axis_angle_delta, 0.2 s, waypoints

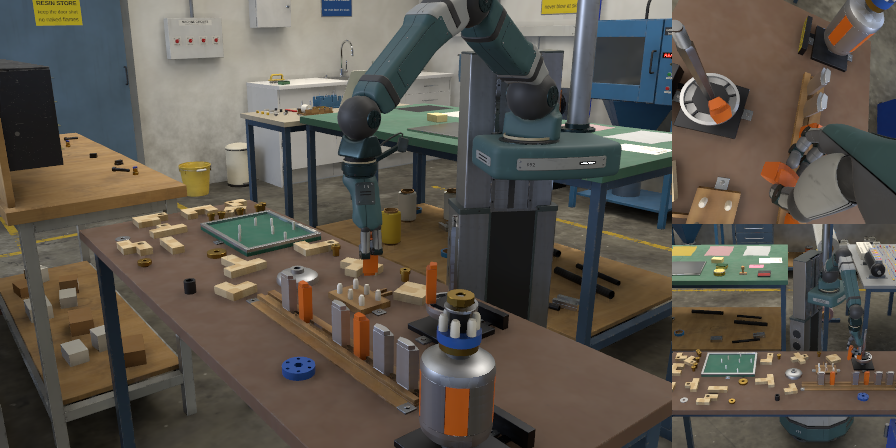R 386 -432 188, -60 -1 -80, 80 1 -60, 11, tips 17 50 121, 23 75 99, 5 77 104. Base. Camera 1526 -570 569, -95 7 -29, 8 100 -2

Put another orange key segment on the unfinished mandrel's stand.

position: -0.5 1.4 0.6; rotation: 0.00 0.00 -1.00 17.0; gripper: 0.0; thumb: 0.3 1.6 -0.8; index: 0.0 -0.4 0.0; middle: 0.0 -0.3 0.0
base: 0.0 0.0 0.0
